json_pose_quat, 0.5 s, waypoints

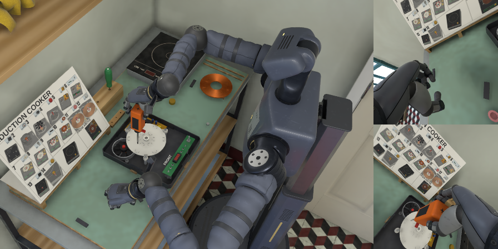R 525 37 1107, 0 -1 -100, 99 -16 0, 36, tips 15 21 124, 24 71 125, 6 71 125, -10 43 56, -22 42 51. L 491 311 962, -1 0 -100, -100 -7 1, 14, tips 18 -26 107, 17 -67 108, 6 -44 74, -10 -40 66, -21 -39 59. Base. Camera 209 910 2253, 9 -61 -79, -96 -25 8
{"right": {"position": [0.525, 0.037, 1.107], "rotation": [0.005, 0.761, 0.649, -0.004], "gripper": 0.036, "thumb": [0.015, 0.021, 0.124], "index": [0.024, 0.071, 0.125], "middle": [0.006, 0.071, 0.125], "ring": [-0.010, 0.043, 0.056], "little": [-0.022, 0.042, 0.051]}, "left": {"position": [0.491, 0.311, 0.962], "rotation": [0.001, 0.731, -0.683, -0.003], "gripper": 0.014, "thumb": [0.018, -0.026, 0.107], "index": [0.017, -0.067, 0.108], "middle": [0.006, -0.044, 0.074], "ring": [-0.010, -0.040, 0.066], "little": [-0.021, -0.039, 0.059]}, "base": [0.000, 0.000, 0.000]}

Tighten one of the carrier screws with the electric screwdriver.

{"right": {"position": [0.485, 0.064, 1.089], "rotation": [0.000, 0.754, 0.657, -0.007], "gripper": 0.022, "thumb": [0.019, 0.060, 0.109], "index": [0.022, 0.051, 0.119], "middle": [0.005, 0.051, 0.117], "ring": [-0.010, 0.043, 0.055], "little": [-0.021, 0.041, 0.052]}, "left": {"position": [0.491, 0.312, 0.962], "rotation": [0.008, 0.733, -0.680, -0.002], "thumb": [0.017, -0.026, 0.107], "index": [0.018, -0.067, 0.108], "little": [-0.021, -0.039, 0.060]}}
